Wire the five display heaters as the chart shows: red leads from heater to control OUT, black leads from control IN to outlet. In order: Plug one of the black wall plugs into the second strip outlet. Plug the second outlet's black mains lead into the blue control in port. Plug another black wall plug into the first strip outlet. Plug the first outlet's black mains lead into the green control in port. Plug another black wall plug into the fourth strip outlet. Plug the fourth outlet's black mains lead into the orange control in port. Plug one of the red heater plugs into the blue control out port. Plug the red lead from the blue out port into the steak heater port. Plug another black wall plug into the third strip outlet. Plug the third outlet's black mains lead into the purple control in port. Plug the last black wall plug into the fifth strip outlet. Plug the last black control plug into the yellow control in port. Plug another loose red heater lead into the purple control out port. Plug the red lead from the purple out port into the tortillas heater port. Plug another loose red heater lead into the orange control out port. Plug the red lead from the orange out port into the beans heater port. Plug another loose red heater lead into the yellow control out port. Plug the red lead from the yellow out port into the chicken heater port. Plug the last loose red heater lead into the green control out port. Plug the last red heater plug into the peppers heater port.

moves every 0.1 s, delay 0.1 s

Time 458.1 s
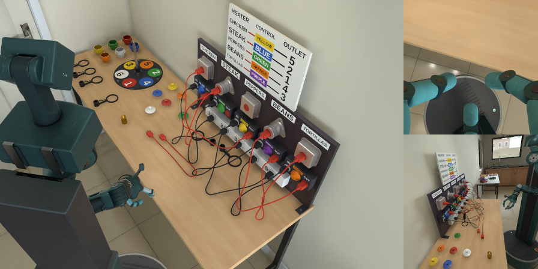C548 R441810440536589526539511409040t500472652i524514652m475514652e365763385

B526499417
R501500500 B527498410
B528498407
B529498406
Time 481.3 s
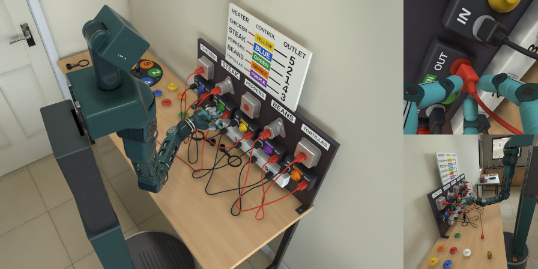C548 R520789533575539553468592477023t500480653i517510652m483510652e452777435

Rt500504500i496498500m503498500
Rt500504501i497498501m503499501
Rt500501500i499500500m501500500
Rt500504498i495497497m505497497
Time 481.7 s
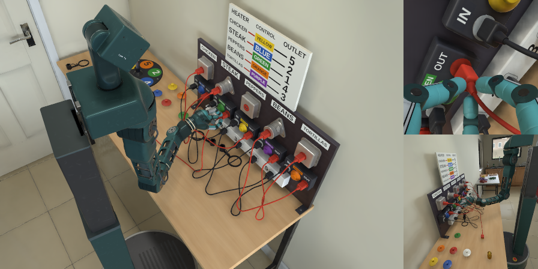C548 R520789533575539553468592477014t500485653i513508653m486508652e452777435

Rt500501500i499499500m502499500
Rt500503499i497498499m503499499
R505499503t500505498i494497497m506497497
R510498506t500499501i501500501m500500501
R511497507
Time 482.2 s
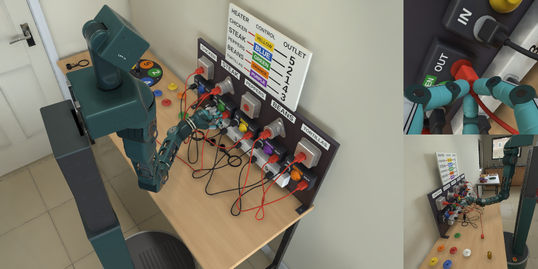C548 R521788533575539553468592477007t500490650i511506651m489507651e452777436

R512498508t500498501i499499500m501500500
R514500509t500504498i494497498m505497498
R514501510t500505497i493496496m506496496
R512500508t500505497i492495496m508496496
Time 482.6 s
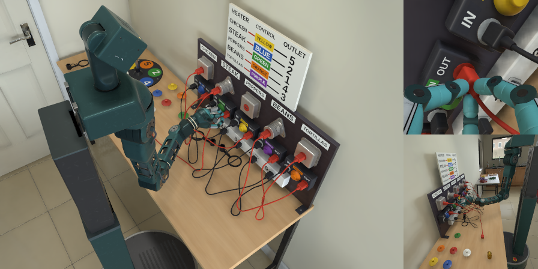C548 R522788534575539553468592477008t500490651i511507651m488507651e453777438

R512499508t500503499i493496498m506497498
R511498508
Ri492496497m507496497
R509498506t500503499i491495497m508495497
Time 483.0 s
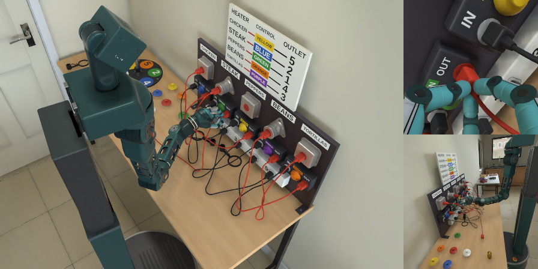C548 R522788534575540553468592476007t500491650i511506651m489507651e453777438

R507499505t500504498i490494496m509495496
hold
hold
hold
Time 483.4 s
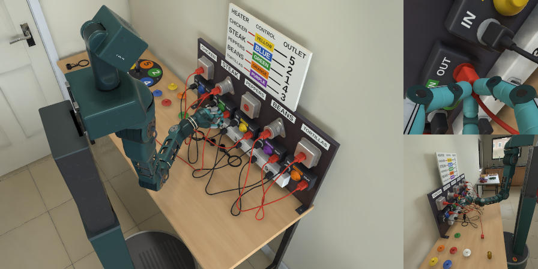C548 R522788534575540553468592477005t500492650i511506651m489506651e453777438

R502499502500500500500t500501499i495497498m505497498
R497497499t500500501i499500500m501500500
R493491496t500498501i501501500m499500500
R490483493t500497500i501501499m498501499
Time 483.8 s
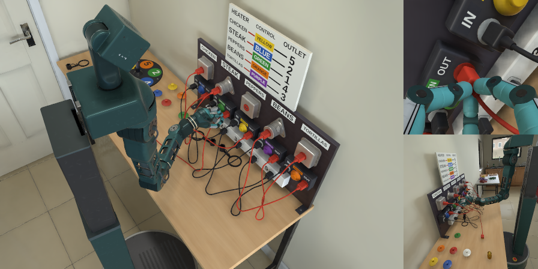C548 R521787534575540553468592477006t500492650i511507652m489507651e452777436

R487479491t500496500i502501500m497502500
R486480490t500488501i508505501m491505501
R492488494t500483502i512507501m488507501
Rt500486502m491505501
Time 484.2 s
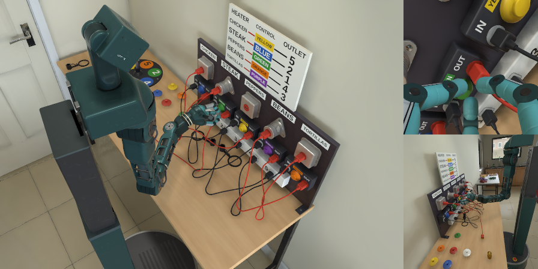C548 R516779530575540553468592477025t500480651i518510652m481511652e450777432

hold
R500500500t500497501
hold
Rm499501500
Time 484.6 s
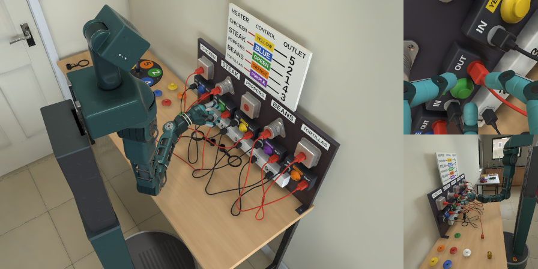C548 R516779530575540553468592477038t500472652i524514652m476514652e450777432

hold
hold
hold
hold
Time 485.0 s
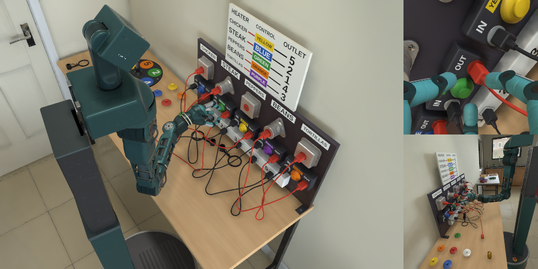C548 R516779530575540553468592477039t500472653i524514652m476514652e450777432

R492496484500499500500
R482492467500498500500
R471489457500494501500
R463487458500488502500
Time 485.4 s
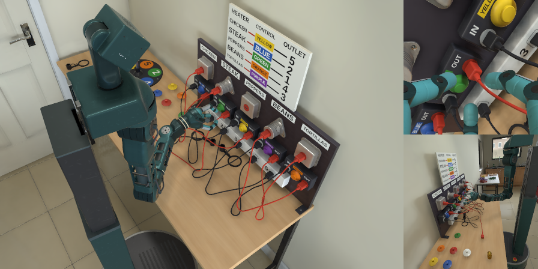C548 R511777521574540555468592476039t500472653i524514652m475514652e448777424

R453491476498480502500
R445498497496474501500
R442505513495471500500
R443510520495471500500
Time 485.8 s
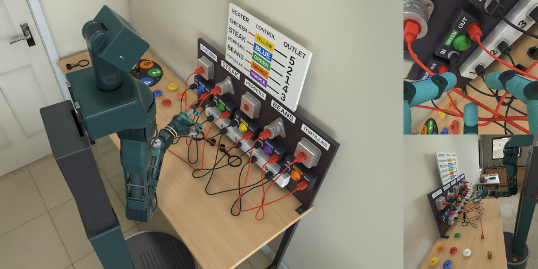C548 R486775515549545575478589461039t500472653i524514652m475514652e445773400

R443514521496471500500
R444516519497471500500
R447519517497472500500
R450522515497474500500
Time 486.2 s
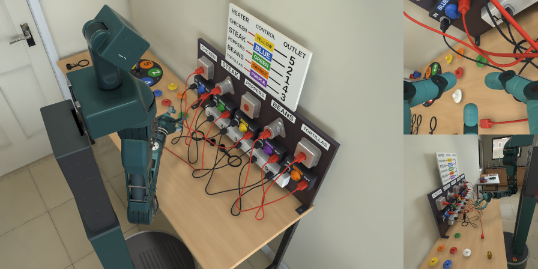C548 R465780522520548585494588452039t500472653i524514652m475514652e446773399

R453527514497475501500
R457532514498476501500
R464538514498478500500
R470543514498480500500
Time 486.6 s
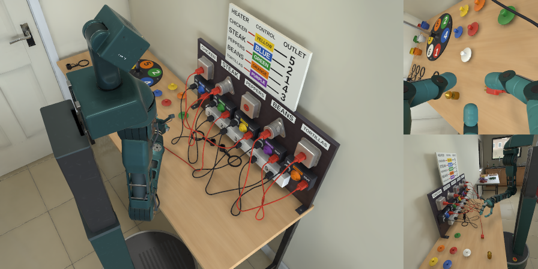C548 R443794528487551585514586450039t500472653i524514652m475514652e447775405

R479548515498482502500
R486548515498484503500
R493538513499488503500
R498527509500492503500
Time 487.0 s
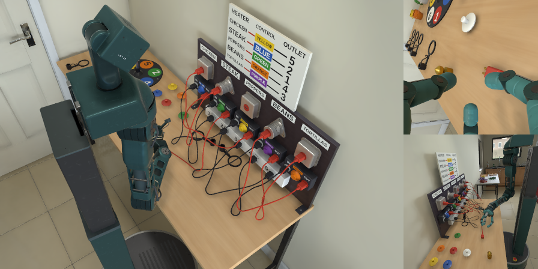C548 R436813534467552579522585453039t500472653i524514652m475514652e447777418

R500515504
R500505501
hold
hold
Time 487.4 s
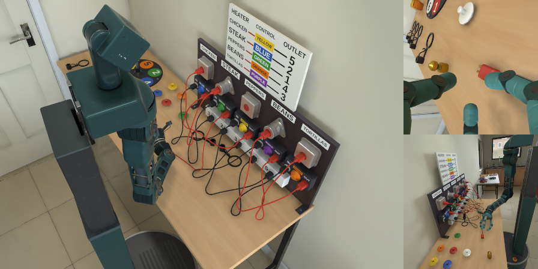C548 R435816535463551578522586454039t500472653i524514652m475514652e448777422

hold
R499506510500496500500
R497511519500493500500
R497513524499492500500
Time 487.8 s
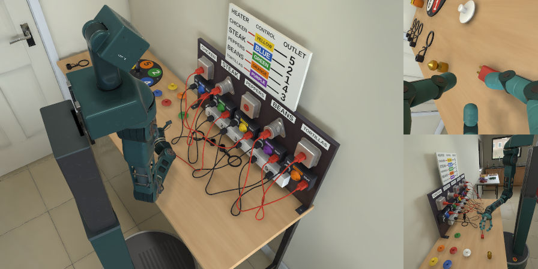C548 R435819539459551576524586455039t500472653i524514652m475514652e449777428

R497514522499493500500
R498517514500495500500
R499520504
R500517499
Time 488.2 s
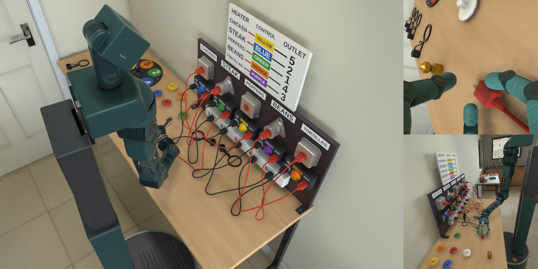C548 R434825545454551572528586457039t500472653i524514652m475514652e452777439

R500511499
R500505501
hold
R500502500
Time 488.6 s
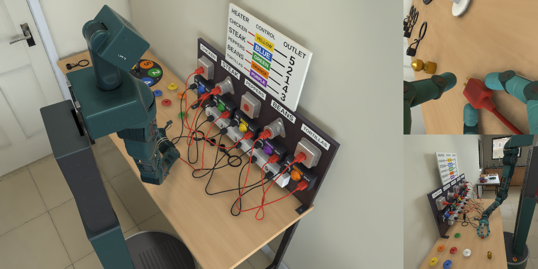C548 R434828545454551572527586457039t500472653i524514652m476514652e453776443

Rt500503500i499499501m501499501
Rt500505500i497498501m503498501
Rt500505500
Rt500505500i496497500m504498500
Rt500505500i495497500m504497500
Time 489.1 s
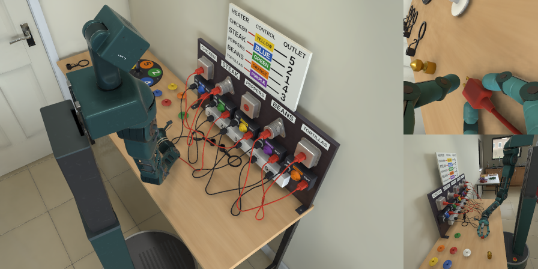C548 R434829545454551572528586457030t500478653i521512653m479512653e453776443

Rt500505500i499500500m501500500
Rt500505500
Rt500505500i500500499
Rt500505500
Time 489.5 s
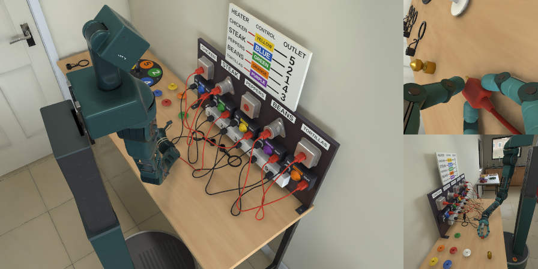C548 R434829545454551572528586457025t500484653i520512653m480512653e453776443

Rt500505500
Rt500505500
Rt500506500
Rt500506500
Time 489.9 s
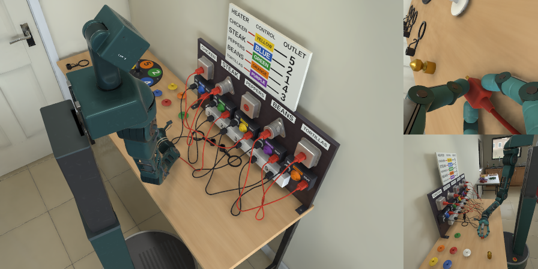C548 R434829545454551572528586457021t500490653i520512653m480512653e453776443

Rt500504498i495497498m505497498
Rt500511493i484491492m516491492
Rt500518487i475486485m525486485
R500500500t500520487i474485484m527485483
R500496500t500518489
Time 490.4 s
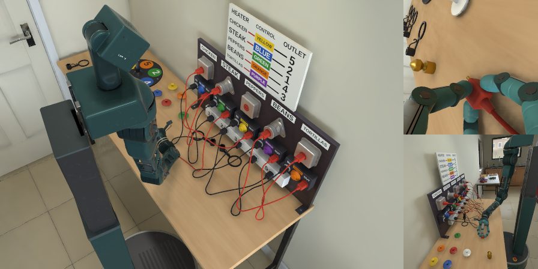C548 R434829545454551572528586457016t500494651i518511652m481511652e453776443

R500491500t500516490
R500485500t500513491m527485483
R500483500m528485483
R500488500t500513492i474487484m528485483
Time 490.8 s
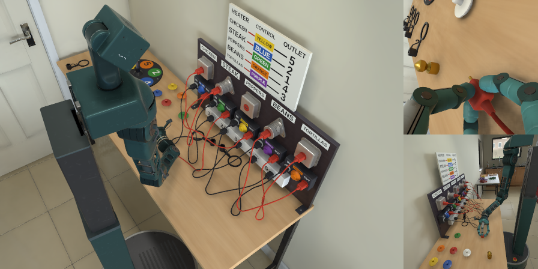C548 R434824545454552572528586456014t500497649i518510651m481511652e452777439

Ri474487484m528485482
Ri474487484m528485482
Ri474487484m528486482
R501497500501501500500i473487483m529485481
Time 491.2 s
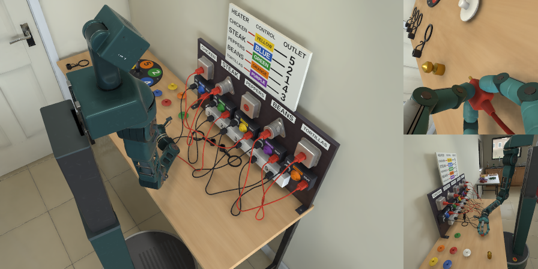C548 R434822545454552572528586456014t500497649i518510651m481511652e452777439

R505484497503505500500t500514491i472487482m530485480
R509470493507509501500i471487482m530485480
R514458490509512501500i471487482m531485480
R517451488509514501500i471487482m531485480
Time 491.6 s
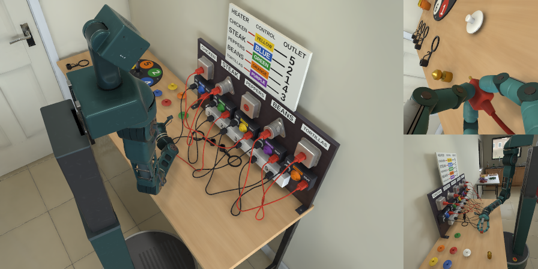C548 R437811543462545581522589461014t500497649i518510651m481511652e449777429

R521449487508516502500i471487482m531485480
R523451486507516502500t500513492i471487482m531485480
R527454486506517502500i471488482m531485480
R531455485505517501500i470488481m531486479
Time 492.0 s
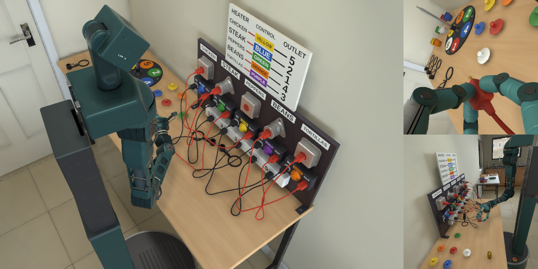C548 R446792538479537591513593465014t500497649i518510651m481511652e447777418

R533457484504517501500i470488481m531486479
R535459483504518501500i470488481m532486479
R537462483503518500500i470488481m532486479
R540464483502518499500i470488481m532486479
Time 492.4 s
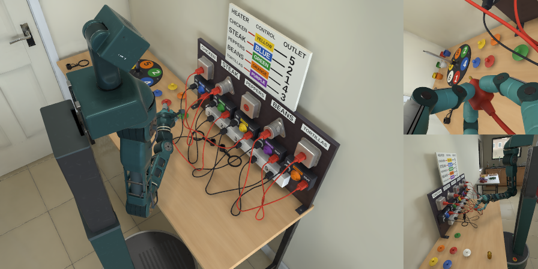C548 R463772530506531595502595469013t500497649i518510651m481511652e443775406

R543467483501519500500t500512493i470488481m532486479
R545470483501520500500i469488481m532486479
R548473483500521500500i469489481m532486479
R552476483499522501500i469489481m532486479
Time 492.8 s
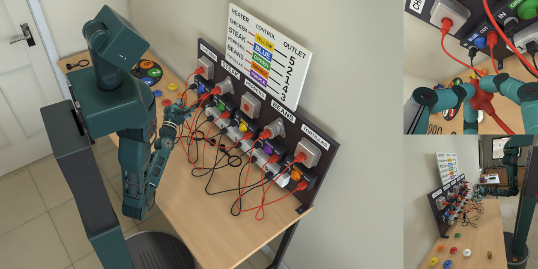C548 R480761524529530591494595470014t500496650i518510651m481511652e442774405

R556481484499523502500i469489480m533486478
R559486486497523502500i469489480m533486478
R562492488496524503500t500511493i469489480m532486478
R562496489496524504500t500511494i469489481m532487479
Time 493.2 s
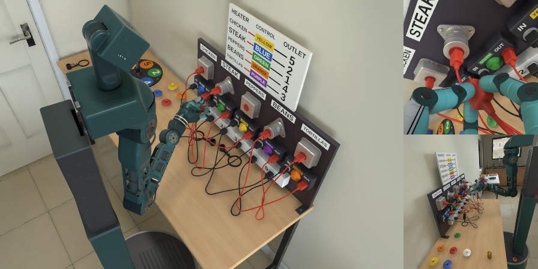C548 R508754516559535573479594471014t500496650i518510651m481511652e443776415

R563499490496523506500i469489480m532487479
R561501490495521507500i469489480m533486478
R551502491495517506500i469489480m533486478
R538501493497513505500i468489480m533487478
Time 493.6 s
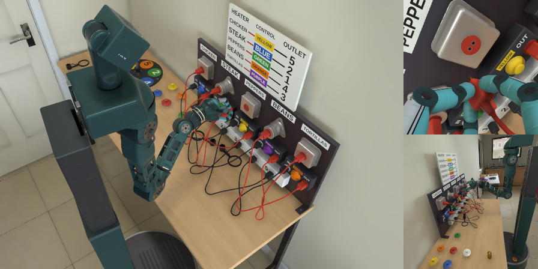C548 R533755511573545551463589474014t500496650i518510651m481511652e451777430

R521500496498508503500t499510494i468489480m533487478
R507500499499503501500i468489480m533487478
Ri468489480m533487479
Ri468489480m533487479
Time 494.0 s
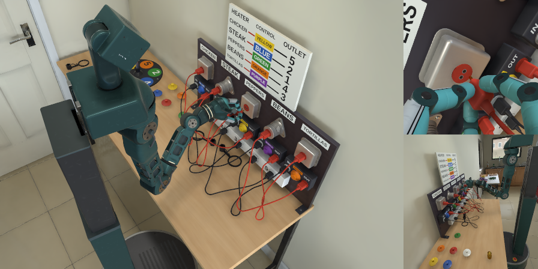C548 R538755510575548545459588475014t500496650i518510651m481511652e454777434

R500499500t499510495i468489480m533487478
Rt499509495i468489480m533487478
Ri468490479m533487478
R500500500i468490479m533487478
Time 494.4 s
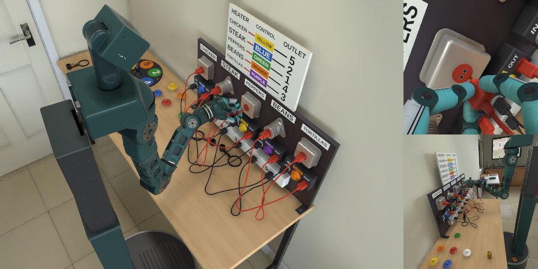C548 R538755510575548545459588475014t500496650i518510651m481511652e454777434

Ri468490479m533487478
Ri468490480m533487478
Rt499509495i468490480m533488478
R501500501501500500500i468490479m533488478
R504500503503499499500t499508496i468490480m533488478
R506500504503499498500t499508496i468490480m533488478
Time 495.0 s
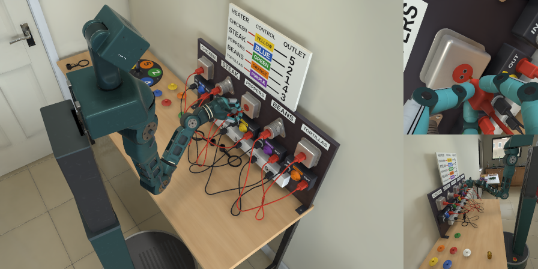C548 R539755510575547546459588476014t500496650i518510651m481511652e454777434

R506500504t499508496i468491480m533488478
R505500504t499508496i468491480m533488478
R506500504t499508496i467491480m533488478
R507500504t499508496i467491480m533488478
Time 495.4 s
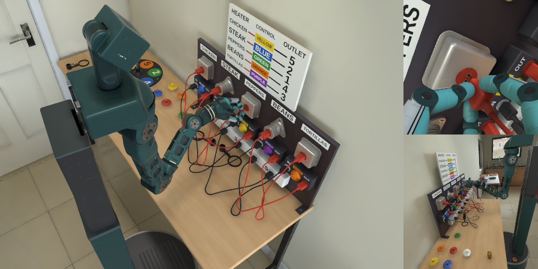C548 R541755512576545547461589478014t500496650i518510651m481511652e456777436

R508500505t499507496i467491480m533488478
R508501505t499507496i468491480m533488478
R506501504t499507496i468492480m533488478
R504501503i468492480m533488478
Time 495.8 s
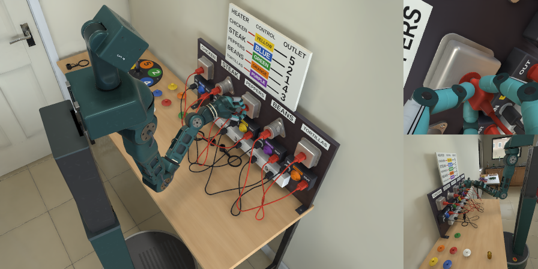C548 R543755513576545547461589478014t500496650i517510651m481511651e457776437

Rt499506497i468492481m533488478
Rt499506497i468492481m533488478
R503501502t500503498i482493491m520492490
R502500501t500501500i498499500m502499500
R501500500t500499500i501500500m499500500
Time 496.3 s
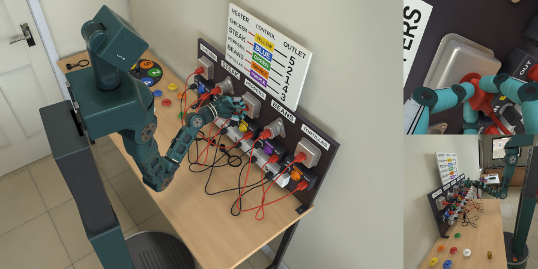C548 R543755513576545547461589478015t500496650i518510651m481511652e457776437

Rt500498500i501500500m499500500
Rt500497500i501500499m499500499
Rt500497500i501501499m499501499
Rt500487501i508504500m494504500
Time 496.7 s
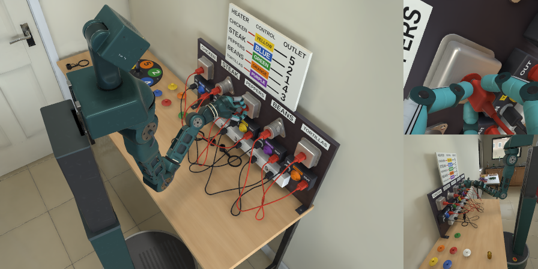C548 R543755513576545547461589478019t500493650i520511651m478512652e457777437

Rt500482502i509505501m491505500
Rt500485502i506504502m494504501
Rt500492501i502501501m499501500
R497501498500499500500i498499500m502499500
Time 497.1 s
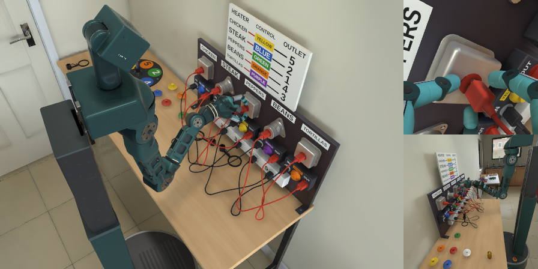C548 R543755513576545547461589478043t500476652i528516652m471517652e457777437

R491503494500497499500t500497500i497498500m504498500
R486505491500496499500i496498500m504498500
R484506489499495499500t500499500m504498500
R487504491499496498500t500502500i497498500
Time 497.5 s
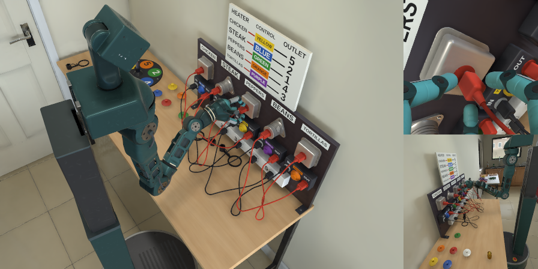C548 R539756511574545550462589476039t500473652i524514652m475515652e454777433

R495503496500498499500t500501500
Rt500505499i494496498m506497498
Rt500499500i500500501m499500500
Rt500502499i497498499m503498499
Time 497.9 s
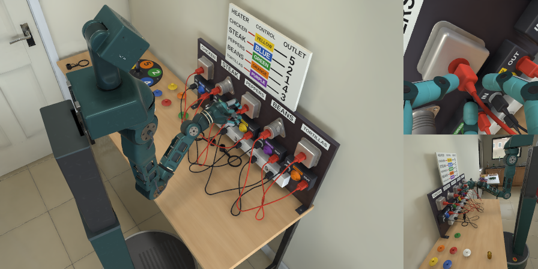C548 R537757509573544552464590475031t500476652i520512652m479512651e451777429

Rt500500501i500500501m499501501
Rt500506501i495497500m505497501
Rt500510501i492496501m508495501
Rt500505500i496498500m509495500
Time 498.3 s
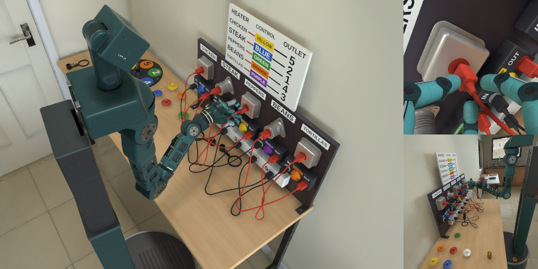C548 R537757509573544552464590475022t500481653i517510653m482510653e451777429

Rt500505500i495497500m505497500
Rt500503499i497498499m502499499
Rt500506498i493496497m505497497
Rt500506497i493496496m506497496
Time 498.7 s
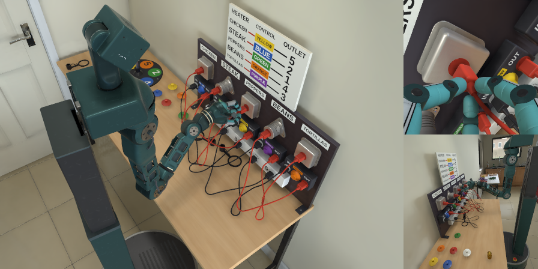C548 R537757509573544552464590475012t500486652i512507652m487507652e451777429

R502499502t500505498
R507498505t500504499i494496497m506497497
R510498507t500503499i493496497m507496497
R512500508t500502499i492495496m508495496
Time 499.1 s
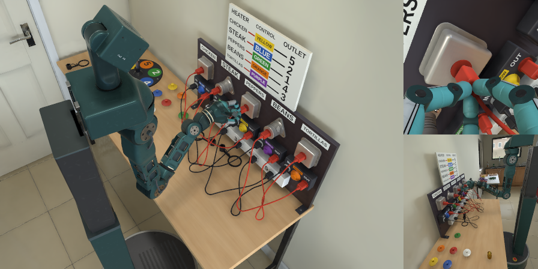C548 R538756510573544552464590475004t500493649i510506651m489506651e452777431

R513501509
R514503511m508495496
Ri491495496
R511502509t500501500
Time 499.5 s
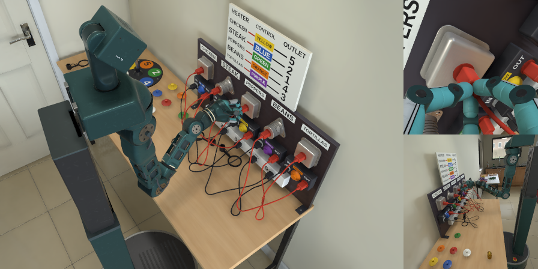C548 R539756511573544552464590475004t500494649i510506650m489506650e454777432

R512501509
R512500509
R510500508
R508501507
